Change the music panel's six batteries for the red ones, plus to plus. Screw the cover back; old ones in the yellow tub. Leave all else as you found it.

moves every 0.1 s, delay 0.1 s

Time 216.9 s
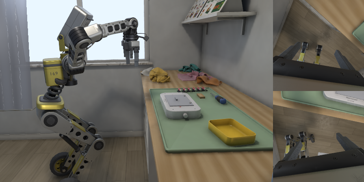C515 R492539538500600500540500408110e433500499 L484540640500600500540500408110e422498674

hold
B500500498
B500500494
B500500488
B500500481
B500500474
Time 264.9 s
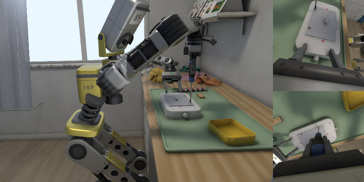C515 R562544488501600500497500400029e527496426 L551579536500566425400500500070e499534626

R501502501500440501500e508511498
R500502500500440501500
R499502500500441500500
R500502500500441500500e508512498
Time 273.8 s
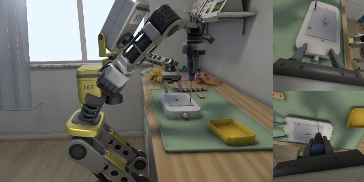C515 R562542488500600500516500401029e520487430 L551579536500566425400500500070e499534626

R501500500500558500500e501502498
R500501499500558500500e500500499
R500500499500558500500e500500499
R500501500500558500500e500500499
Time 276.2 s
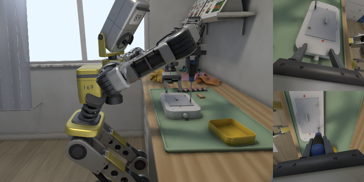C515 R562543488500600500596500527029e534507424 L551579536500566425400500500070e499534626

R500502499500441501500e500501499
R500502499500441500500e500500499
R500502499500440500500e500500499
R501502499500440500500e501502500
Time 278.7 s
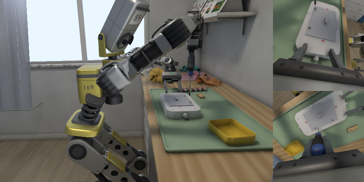C515 R562537494500600500531500595029e530498431 L551579536500566425400500500070e499534626

R502500508500555500500e493488511
R501500508500555500500e495491511
R501500509500554500500e496492510
R501500509500554500500e494490512
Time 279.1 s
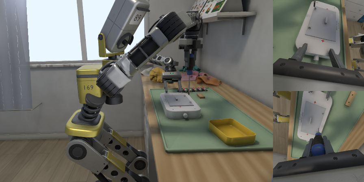C515 R562537498500600500591500542029e527493436 L551579536500566425400500500070e499534626

R501500508500555501500e492489513
R501500508500555501500e491489513
R501500508500554500500e491489513
R501500508500554500500e493492512
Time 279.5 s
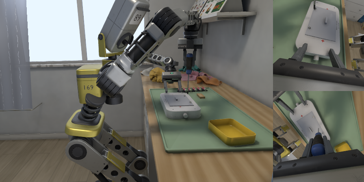C515 R562537501499600500593501462029e524488441 L551579536500566425400500500070e499534626

R501500508500554500500e499499509
R502501508500554500500e503503507
R501501509500555500500e503502507
R501500509500555500500e503501508
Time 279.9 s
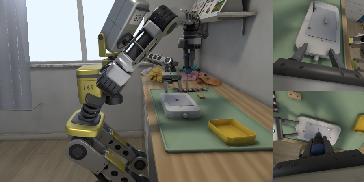C515 R562537505500600500536500407029e522487445 L551579536500566425400500500070e499534626

R501500509500554500500e502501508
R501501509500554501500e502502508
R501500509500555501500e502502508
R501500510500555500500e502502509
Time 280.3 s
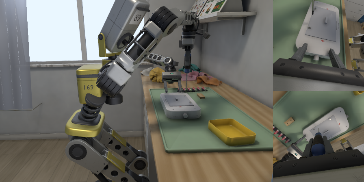C515 R562537509500600500457500410029e523488449 L551579536500566425400500500070e499534626

R501500511500554500500e501502510
R501500511500552500500e502503510
R501501511500548500500e500500512
R501500510500537500500e497497512
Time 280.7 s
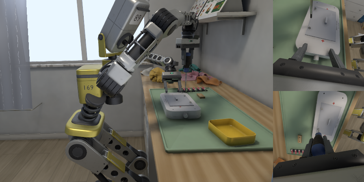C515 R562537513500600500405500469029e524489453 L551579536500566425400500500070e499534626

R501500508500525500500
R501500504500514500500
hold
hold
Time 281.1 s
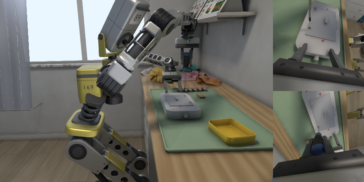C515 R562537516500600500400500509029e522488457 L551579536500566425400500500070e499534626

hold
hold
R501508500
R502515500
R502515500
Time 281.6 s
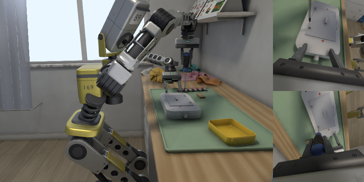C515 R562538516500600500400500510029e523488456 L551579536500566425400500500070e499534626

R501511500
R500509501
R501508500500496500500
R501505500500476500500e504504498
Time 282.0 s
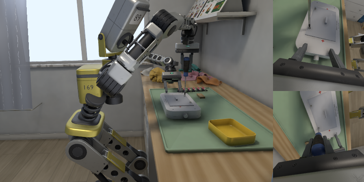C515 R562543516500600500400500510029e524489455 L551579536500566425400500500070e499534626

R501501500500454500500e508508496
R502501501500444500500
R502501500500442500500e511511495
R502501501500442500500
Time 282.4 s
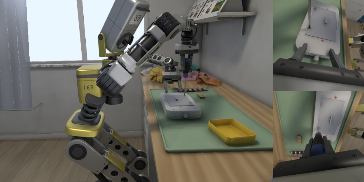C515 R563544517500600500411500455029e527493454 L551579536500566425400500500070e499534626

R501501501500442500500
R501501501500442500500e509511497
R501501501500442500500
R501501501500442500500e507510499
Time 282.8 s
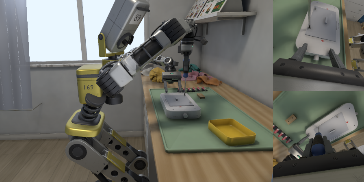C515 R563544517500600500477500403029e532497452 L551579536500566425400500500070e499534626

R501501501500442501500
R500501501500442500500e506510499
R500501501500442500500
R500501500500442500500e506509500
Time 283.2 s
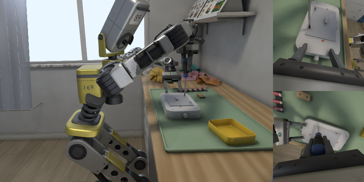C515 R563544517500600500560500420029e535502452 L551579536500566425400500500070e499534626

R500501500500442500500
R500501500500442500500e505508500
R500501500500441500500
R500501500499441500500
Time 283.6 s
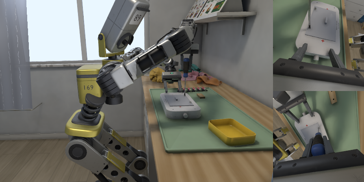C515 R562544517500600501600500494029e537506452 L551579536500566425400500500070e499534626

R500501500499442500500e503507501
R500501499500442500500
R500501499500442500500e500500498
R500501499500442500500e499498499
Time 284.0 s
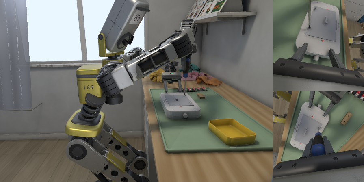C515 R562544517500600500568500573029e539510452 L551579536500566425400500500070e499534626

R500501499500442500500e500499500
R501501499500442500500e499498500
R501501499500446500500
R501501500500466500500
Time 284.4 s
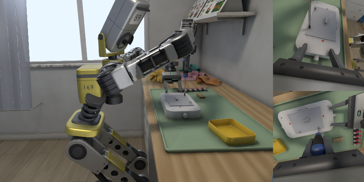C515 R562544517500600500488500599029e539509451 L551579536500566425400500500070e499534626

R501501500499487500500
hold
hold
R501498500
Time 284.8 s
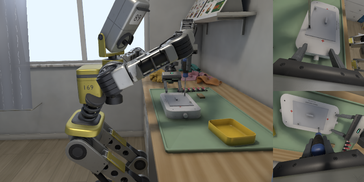C515 R562544517500600500458500591029e539510452 L551579536500566425400500500070e499534626

R501495500500505500500
R500495500500525500500e496491500
R500498501500546500500e495489500
R501500501499555500500
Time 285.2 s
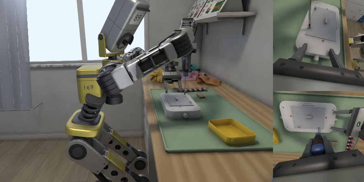C515 R562543517500600500483500599029e538508452 L551579536500566425400500500070e499534626

R501501501500557500500e496492501
R501500502500558500500
R501500501500558500500e494490501
R501501501500558500500
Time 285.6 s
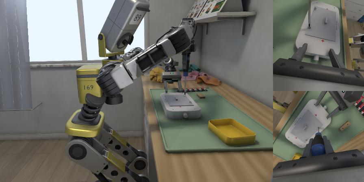C515 R562543517500600500563500577029e536505452 L551579536500566425400500500070e499534626

R501500501500558500500e493489501
R502500500500558501500
R502500500500558501500e493490503
R502500500500558500500
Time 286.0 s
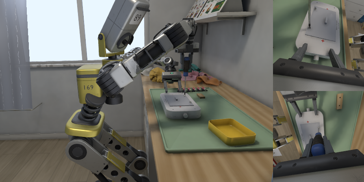C515 R562543517500600500600500501029e534501452 L551579536500566425400500500070e499534626

R501500501499558500500
R501500500500558500500e492489503
R502500500500558500500
R501500499500558500500e490488504
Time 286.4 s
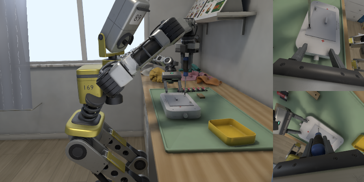C515 R563543517500600500565500424029e531496454 L551579536500566425400500500070e499534626

R501500499500559500500
R500500499500558500500e490488505
R500500499500558501500e494493503
R500500500500558500500e499498500
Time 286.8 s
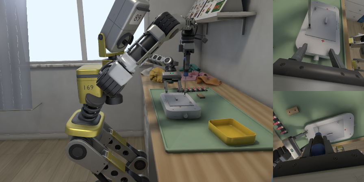C515 R563543517500600500484500401029e526491455 L551579536500566425400500500070e499534626

R501500499500558500500
R500501499500558500500e500500499
R500502500500554500500
R501505500500534500500
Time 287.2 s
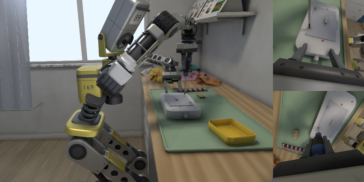C515 R563543516500600500410500456029e525490455 L551579536500566425400500500070e499534626

R500506501500509500500
R501504501500478500500
R502502500500454500500
R502502500500443501500e511512495
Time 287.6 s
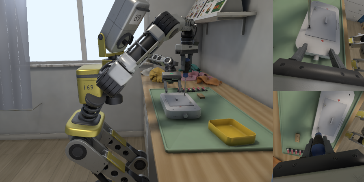C515 R563544517500600500416500445029e526491455 L551579536500566425400500500070e499534626

R501502501500441500500
R501502501500441500500
R501502501500441500500e509511497
R501502501500441501500e505507499
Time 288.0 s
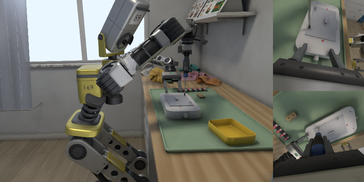C515 R563544517500600500498500400029e531497452 L551579536500566425400500500070e499534626

R501502501500440500500
R501502501500440500500e507509499
R501502500500441500500
R500502500500441500500
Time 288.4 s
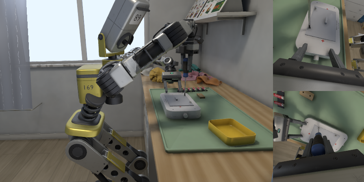C515 R563544517500600500568500427029e533500452 L551579536500566425400500500070e499534626

R500502500500441500500e506510499
R500502500500440500500
R500502500499440500500e505509500
R500502500499441500500
